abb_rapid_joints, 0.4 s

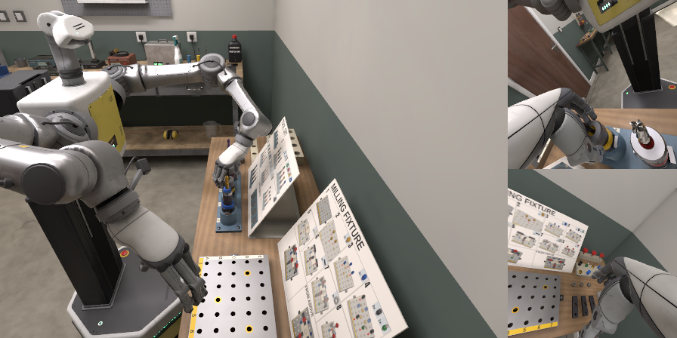R joints 46 133 -61 108 -81 44 -141, 413 -618 294, 0 0 -100, 81 -59 0, 104, tips 9 -10 133, 25 112 135, 7 113 135, -11 113 131. L joints 95 26 -103 74 -33 66 80, 515 -91 125, 0 2 -100, 81 58 1, 48, tips 13 -19 134, 25 -83 136, 7 -83 136, -11 -83 132. Torso joints 684. Base. Camera 524 -952 735, 8 83 -55, 100 -10 0
T_ROB_R: MoveAbsJ [45.7,133.5,-60.7,108.4,-81.1,43.9,-141.5], vmax, fine, tool0;
T_ROB_R: g_MoveTo 103.7;
T_ROB_R: Set_thumb [8.8,-10.0,133.1];
T_ROB_R: Set_index [24.9,112.3,134.9];
T_ROB_R: Set_middle [6.5,112.7,135.3];
T_ROB_R: Set_ring [-11.4,113.1,131.3];
T_ROB_L: MoveAbsJ [95.3,25.5,-103.2,73.9,-33.2,65.9,80.0], vmax, fine, tool0;
T_ROB_L: g_MoveTo 48.2;
T_ROB_L: Set_thumb [13.4,-18.8,133.8];
T_ROB_L: Set_index [24.6,-83.3,135.8];
T_ROB_L: Set_middle [6.9,-83.2,135.5];
T_ROB_L: Set_ring [-11.2,-83.4,131.7];
Set_torso [684.1];
Set_base [0.0,0.0,0.0];

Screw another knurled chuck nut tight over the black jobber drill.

T_ROB_R: MoveAbsJ [45.7,133.4,-60.9,108.3,-81.1,43.7,-141.6], vmax, fine, tool0;
T_ROB_L: MoveAbsJ [103.7,35.4,-115.1,97.1,-36.1,20.8,128.1], vmax, fine, tool0;
T_ROB_L: g_MoveTo 48.5;
T_ROB_L: Set_thumb [13.7,-18.7,133.8];
T_ROB_L: Set_index [25.1,-83.6,135.8];
T_ROB_L: Set_middle [6.9,-83.5,135.5];
Set_base [-0.2,-0.1,0.0];
